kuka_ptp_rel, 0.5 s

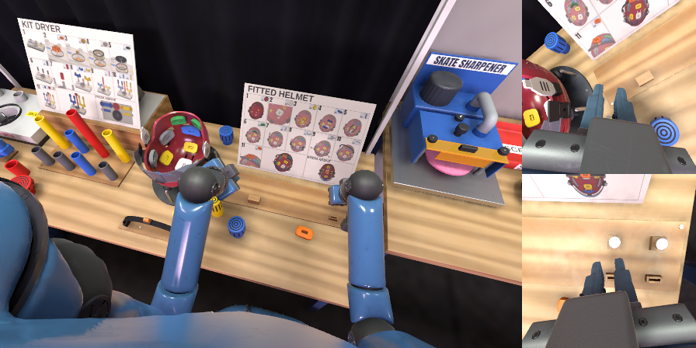R joints -12 7 108 0 -96 0, 527 -121 82, 32 7 -94, 21 -98 0, 18. L joints -2 -9 139 0 -91 -43, 471 200 186, 64 -3 -77, -55 -71 -43, 18. Torso joints 662. Base. Head 14 56. Camera 98 18 796, 54 14 -83, 25 -97 0

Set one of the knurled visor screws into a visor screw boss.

R: PTP_REL {A1 8.09, A2 13.05, A3 -16.36, A4 0.12, A5 -13.02, A6 -11.09}
R: GRIP(39.5)
L: PTP_REL {A1 0.04, A2 -0.15, A3 0.23, A4 0.03, A5 -0.02, A6 -0.02}
